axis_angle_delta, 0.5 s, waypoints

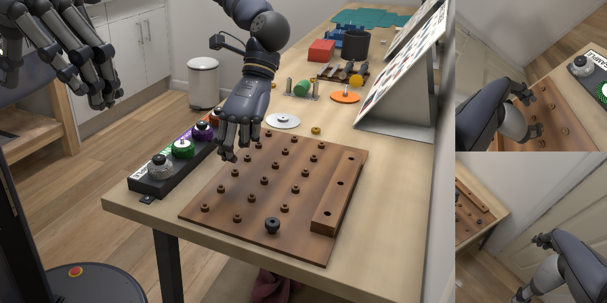R 440 -277 331, 0 0 -100, 100 0 0, 96, tips 15 -12 123, 21 106 124, 4 106 125, -13 107 122, -28 104 102. L 543 29 98, -1 1 -100, 20 98 1, 40, tips 15 -19 124, 24 -75 126, 6 -74 125, -10 -41 66, -21 -39 59. Base. Camera 703 -587 472, -24 83 -51, 96 27 -1

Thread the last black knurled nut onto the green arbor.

right position: 0.0 0.0 0.0; rotation: 0.18 -0.97 0.14 0.1
left position: 4.8 -5.8 -0.1; rotation: 0.00 -0.02 1.00 45.7; gripper: 4.0; thumb: 0.0 0.0 0.0; index: 0.0 -0.1 0.0; middle: 0.0 0.0 0.0; ring: 0.0 0.0 0.0; little: 0.0 0.0 0.0
base: 0.0 0.0 0.0
